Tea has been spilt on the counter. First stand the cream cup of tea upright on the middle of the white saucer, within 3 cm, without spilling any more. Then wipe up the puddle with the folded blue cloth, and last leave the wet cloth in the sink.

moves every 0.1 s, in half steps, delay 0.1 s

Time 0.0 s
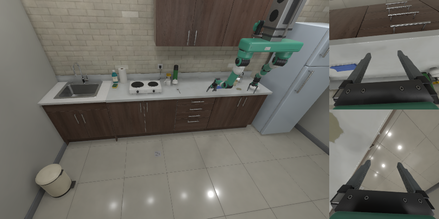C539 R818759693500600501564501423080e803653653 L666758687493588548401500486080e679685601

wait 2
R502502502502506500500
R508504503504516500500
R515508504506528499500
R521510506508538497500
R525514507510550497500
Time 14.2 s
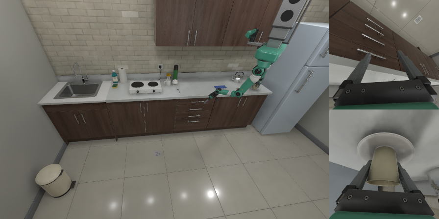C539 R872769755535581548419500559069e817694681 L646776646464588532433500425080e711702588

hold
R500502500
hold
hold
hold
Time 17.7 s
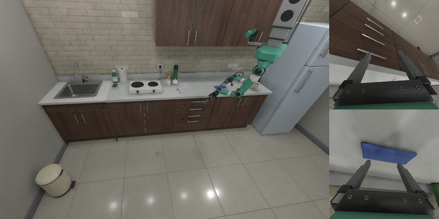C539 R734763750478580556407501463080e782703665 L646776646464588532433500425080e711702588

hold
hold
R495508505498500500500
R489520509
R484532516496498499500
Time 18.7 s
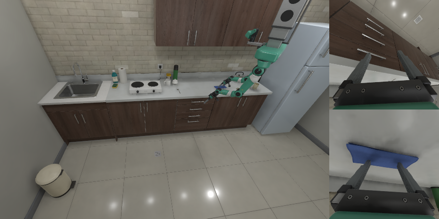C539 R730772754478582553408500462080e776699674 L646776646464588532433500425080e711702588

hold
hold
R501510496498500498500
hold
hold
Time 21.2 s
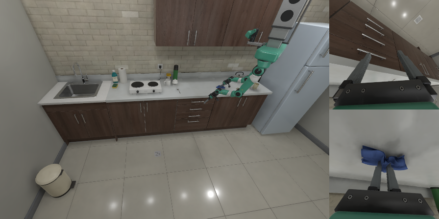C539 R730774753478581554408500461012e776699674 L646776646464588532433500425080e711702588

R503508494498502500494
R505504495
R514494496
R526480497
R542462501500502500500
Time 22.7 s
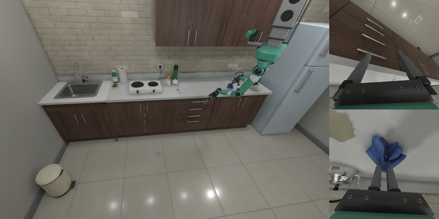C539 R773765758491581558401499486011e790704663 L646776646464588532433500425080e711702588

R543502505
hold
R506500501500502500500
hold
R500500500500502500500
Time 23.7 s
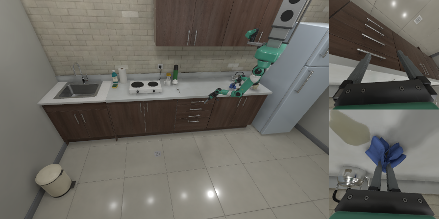C539 R782767758496581558400500494011e792704663 L646776646464588532433500425080e711702588

R558540493498516498500
R567534492498516498500
R575522491498516498500
R579512488498516500500
R583510484498516500500
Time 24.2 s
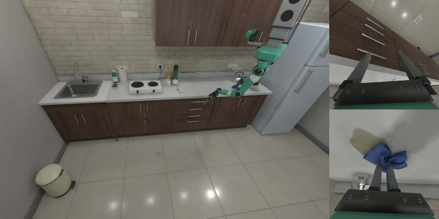C539 R796773757502582558400500504011e793704663 L646776646464588532433500425080e711702588

R585510484498516498500
R585510484498516498500
R583510484498518498500
R580510480498518498500
R566510466498516498500
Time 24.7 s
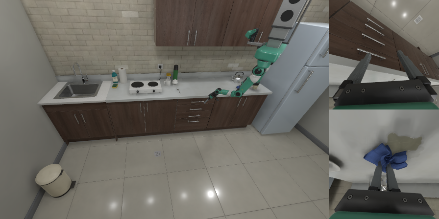C539 R814773755509581558401499516011e796704663 L646776646464588532433500425080e711702588

R545510452
R501510456496502499500
R458510469496494499500
R428510485496488499500
R413510495496486500500
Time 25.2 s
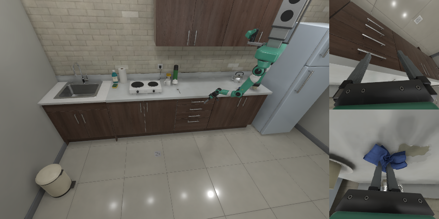C539 R818773749512581557402500519011e796705657 L646776646464588532433500425080e711702588

R412510503496484502500
R410510505498484502500
R410510505498482502500
R412510503498482502500
R418508492496482502500
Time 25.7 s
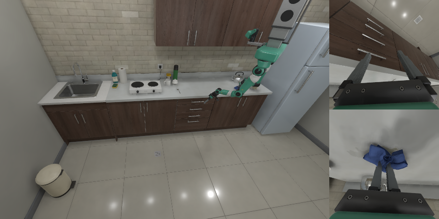C539 R799773750505581558400501507011e794705656 L646776646464588532433500425080e711702588

R431510476496486502500
R469510461498494502500
R513510456498502502500
R552510461498510500500
R571510471496514499500
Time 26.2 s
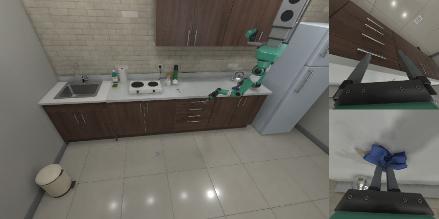C539 R792773745501581559400499502011e793705651 L646776646464588532433500425080e711702588

R582510480496516499500
R585510484496518499500
R587510483498518498500
R585508484498518498500
R584504480498518498500
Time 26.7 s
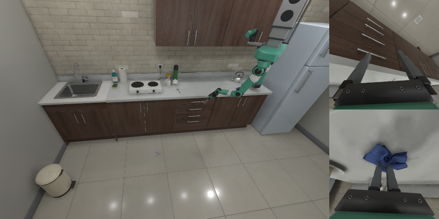C539 R810773742508581558401499515011e793705649 L646776646464588532433500425080e711702588

R577496474500518498500
R560470460503516496500
R534444447507512495500
R502428433511506495500
R477428424512500497500
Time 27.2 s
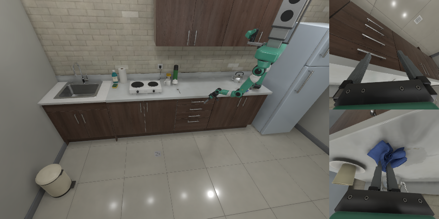C539 R823766734516579559403500526011e792705644 L646776646464588532433500425080e711703588

R452434417510492499500
R435442415506486499500
R423448415504482500500
R421450413502482500500
R421450413500482500500
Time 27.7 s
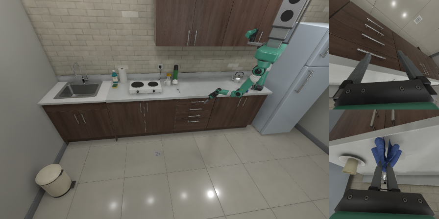C539 R811752715512576564402500518011e782699621 L646776646464588532433500425080e711702588

R425452416498482500500
R440462435498486500500
R456474455498490502500
R475486477
R489494491500496500500
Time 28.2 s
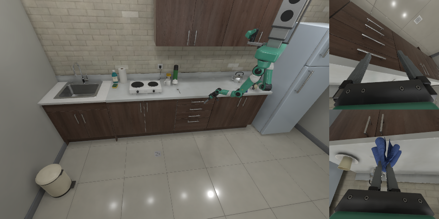C539 R798743699505577564400500508011e788688600 L646776646464588532433500425080e711702588

hold
hold
hold
hold
hold
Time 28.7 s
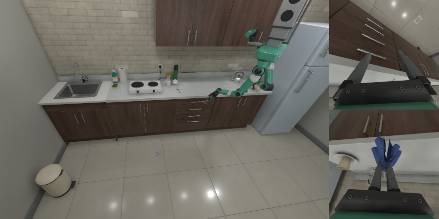C539 R797743698505577564400500507011e791687599 L646776646464588532433500425080e711702588

hold
hold
hold
hold
hold
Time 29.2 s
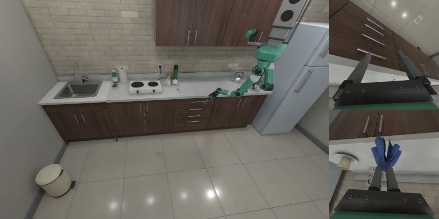C539 R797743698505577564400500507011e791687599 L646776646464588532433500425080e711702588

hold
hold
B501502500
B503505500
B506508500
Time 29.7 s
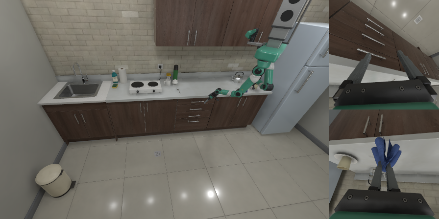C539 R796743698505577564400500507011e791687599 L646776646464588532433500425080e711702588

B508511500
B510515500
B511518500
B513521500
B515523500
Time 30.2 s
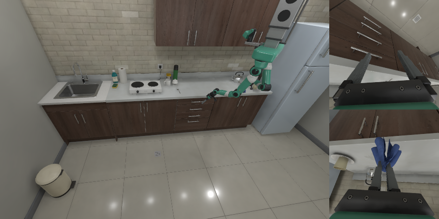C539 R788743696505577564400500507011e783687597 L637776644464588532433500425080e704702586

B518526500
B520529500
B521532500
B523535500
B525538501
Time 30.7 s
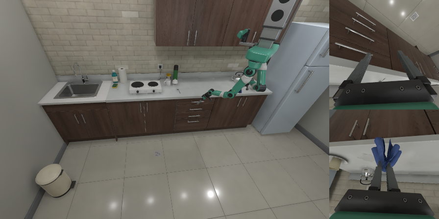C539 R771743691505577564400500507011e767687592 L620776639464588532433500425080e687702582

B527540501
B528542500
B529544500
B531547500
B533550500
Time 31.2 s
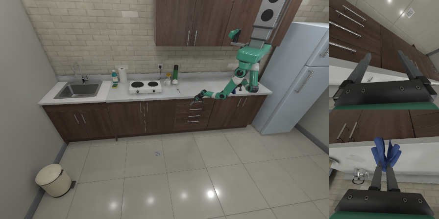C539 R745743685504577564400500507011e742687586 L594776632464588532434500425080e663702575

B534552500
B535553501
B536555501
B538556500
B539558500
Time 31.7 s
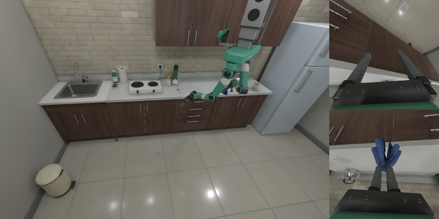C539 R713743676504577564400500506011e711687577 L562776623464588532434500425080e631702566

B540560500
B540561501
B541562501
B542563500
B543564500
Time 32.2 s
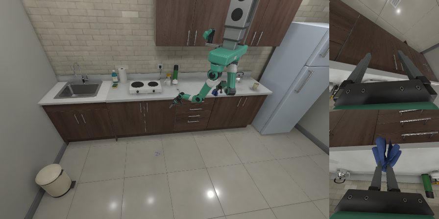C539 R675743666504577564400500506011e674687568 L525776613464588532434500425080e594702557

B543565500
B543565501
B543566501
B544566500
B544566500
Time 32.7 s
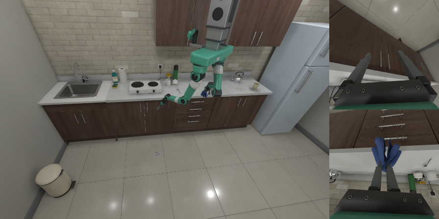C539 R636743655504577564400500506011e635687557 L485776602464588532434500425080e555702546

B544566500
B543566501
B543565501
B543565500
B543564500
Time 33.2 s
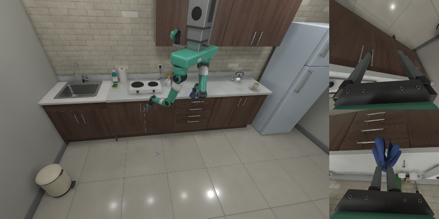C539 R595743645504577564400500506011e594687546 L445776591464588532434500425080e515702535

B542563500
R500500500 B542562501
B541562501
B540561500
B539559500
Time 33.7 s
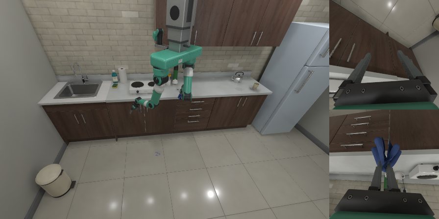C539 R557743634504577564400500506011e556687536 L406776581463588532434500425080e476702524

B538557500
B537556501
B536554500
B535552500
B533550500
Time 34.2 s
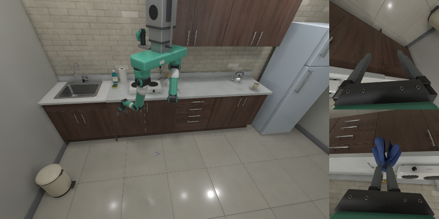C539 R526743626504577564400500506011e521687526 L375776572464588531434500425080e441702515

B532548501
B530546501
B529544500
B527541500
B526538500
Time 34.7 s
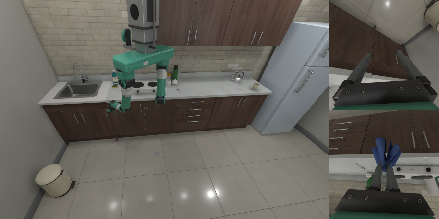C539 R494743617504577564400500506011e492687518 L344776563464588531434500425080e413702507

B524536500
B522534500
B520531500
B518527500
B516524500
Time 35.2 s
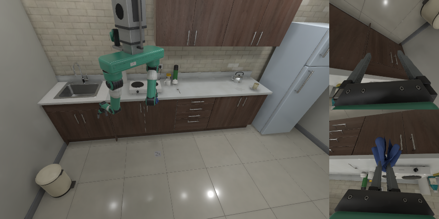C539 R473743611504577564400500506011e471687512 L323776557464588531434500425080e391702501

B514522501
B513519501
B511516500
B509513500
B506510500
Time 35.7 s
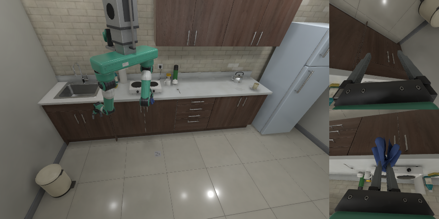C539 R461743608504577564400500506011e458687509 L311776554464588531434500425080e378702497

B504506500
B502503500
B503501501
B507501505
B514502511
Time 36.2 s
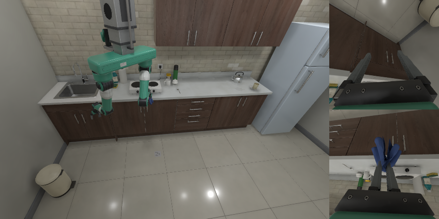C539 R458743608504577564400500505011e454687508 L308776553464588531434500424080e375702496

B521504518
B529506524
B536508529
B542509533
B547510538
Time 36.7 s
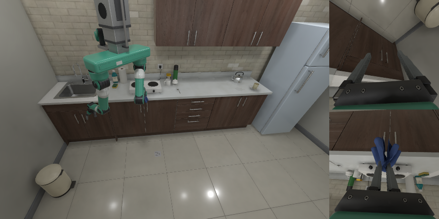C539 R439743617499577564400500497011e444687516 L293776551461588528441500419080e366702499

B552511542
B557512547
B562513550
B566514553
B568515555
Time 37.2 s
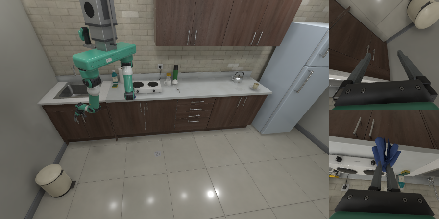C539 R396743632488577563402500481011e419687532 L263776542457588522455500411080e344702503

B570516557
B572517559
B573517560
B573517560
B572517559
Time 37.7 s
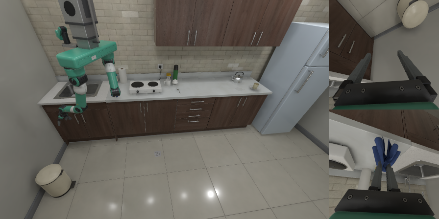C539 R338743639475577559408500461010e382687547 L227776524453588512475500403080e315702503

B571516558
B570515556
B567515554
B563514551
B559513548
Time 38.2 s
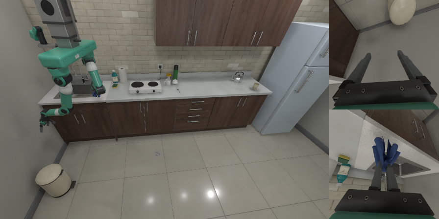C539 R281743635463577553418500442010e343687554 L196776499452588502495500400080e286702496

B555512545
B550511541
B544509536
B538507530
B531506525
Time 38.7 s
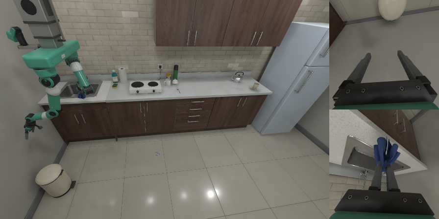C539 R241743624456577547428500431010e313687553 L178776477452588495510500401080e266702488

B524505520
B518503515
B511502509
hold
hold
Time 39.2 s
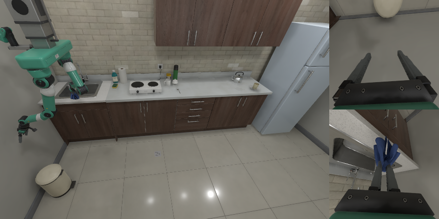C539 R226743619453577544432500427010e300687552 L172776469452588492516500401080e258702483

hold
hold
hold
R500500500
hold
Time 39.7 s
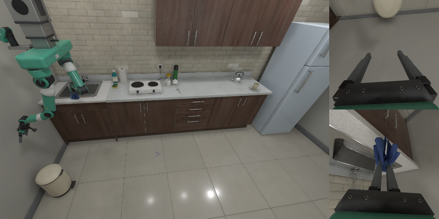C539 R226743619453577544432500427010e300687552 L172776469453588492516500401080e258702483

hold
R496504513500502500500
R492510531500504502500
R483518560500508502500
R478526585502512502500
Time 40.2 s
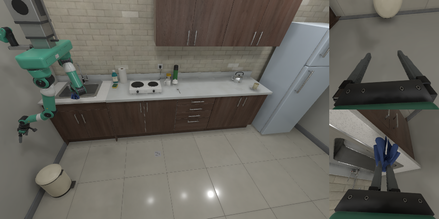C539 R226744623454576545430500428010e296688550 L172776469453588492516500401080e258702483

R476532602504516501500
R475534610504518503500
R475534610502520502500
R475534612500520502500
R475534612500520498500
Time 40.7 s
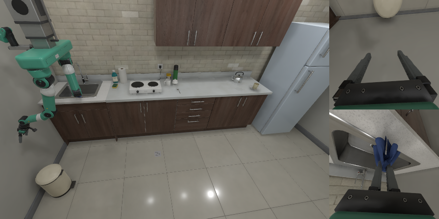C539 R219752646459574552422500438010e278700560 L172776469452588492516500401080e258702483

R477536610498520498500
R475534608496518497500
R477534606493516495500
R476534604491512493500
R478534599489510493500
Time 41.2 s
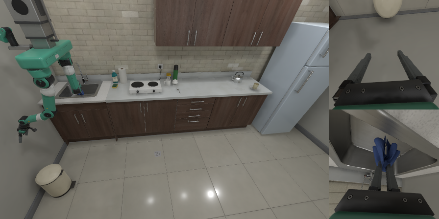C539 R214760669467576555414500448010e264705583 L172776469452588492516500401080e258702483

R477536595485508492500
R479534595483508490500
R479534593481508490500
R480532587483506492500
R484526568487506494500
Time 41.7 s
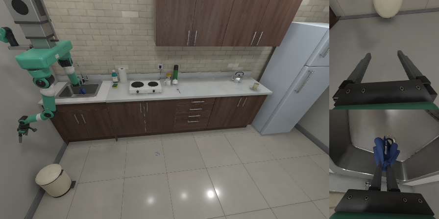C539 R208769694476585547411500454010e250700610 L172776469452588492516500401080e258702483

R488518548491504495500
R495510525494502497500
hold
R500502500
hold
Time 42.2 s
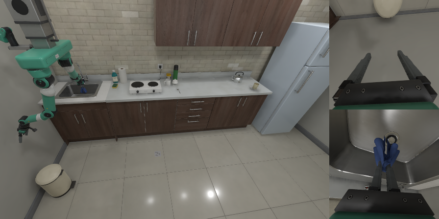C539 R206772703479588542410500456010e242688629 L172776469453588492516500401080e258702483

hold
hold
R502500500500502500500
R502504500 L500502500
R500512500e500512500 L500512500e500512500
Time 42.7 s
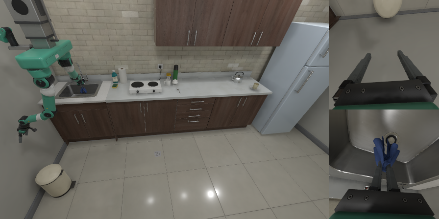C539 R206772703479588542410500456010e242688628 L172776469453588492516500401080e258702483

R500524500e500526500 L500524500e500526500
R500540500e500540500 L500540500e500540500
R500552500e497540506 L500552500e498546500
R500560500e494536513 L500562500e496548499
R498556502e495538511 L500556500e496548500
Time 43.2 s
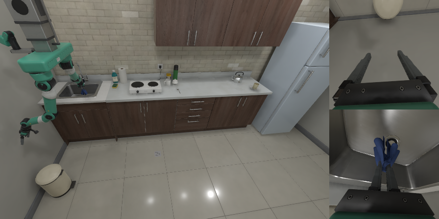C539 R206780703479588542410500456010e242694629 L172784469452588492516500401080e258708483

R500552500e498546502 L500550500e500548500
R500548500e500550498 L500546500e500550500
R500546500e500550498 L500548500e500548500
R500546500e500548500 L500548500e500548500
R500546500e500548500 L500546500e500548500
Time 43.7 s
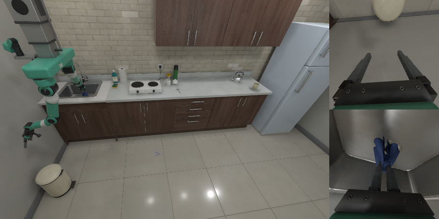C539 R206792703479588542410500456010e241704630 L172796469453588492516500401080e258720483

R500548500e500546500 L500548500e500548500
R500548500e500548500 L500548500e500548500
R500548502e500548500 L500548500e500548500
R500546500e500550498 L500546500e502550500
R502540500e503556494 L500540500e504550500
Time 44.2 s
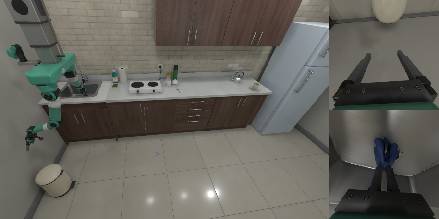C539 R206803703479588542410500456010e241715630 L172807469453588492516500401080e257731483

R500530500e506556487 L500530500e506544501
hold
R500506500
hold
hold
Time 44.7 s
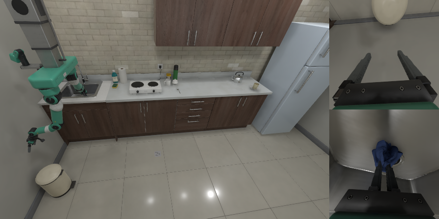C539 R206808703479588542410500456010e242725628 L172812469452588492516500401080e258739483

hold
hold
R500500500500500500540
R500500500500500500540
R502500500500500500540
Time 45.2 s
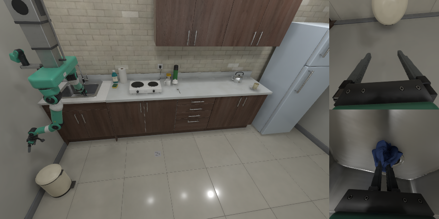C539 R206808703479588542410500456010e242724628 L172812469453588492516500401080e258739483

R502500500500500500540
R500500500500500500540
R500500500500500500538
hold
hold
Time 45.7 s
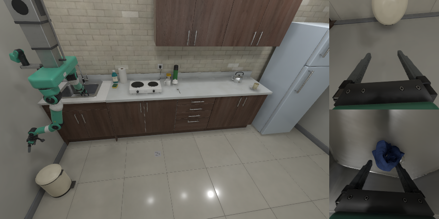C539 R206808703479588542410500456077e242725628 L172812469453588492516500401080e258739483

hold
hold
hold
hold
R500498500 L500496500
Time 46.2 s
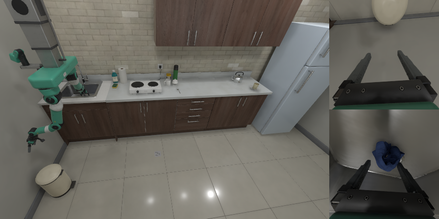C539 R206808703479588542410500456079e242725628 L172812469453588492516500401080e258739483

R500488500e498486500 L500486500e500486500
R500472500e498470500 L500472500e500470500
R500456500e498456500 L500458500e500456500
R500444500e501456494 L500446500e502452500
R500440498e503458492 L500440500e504452500
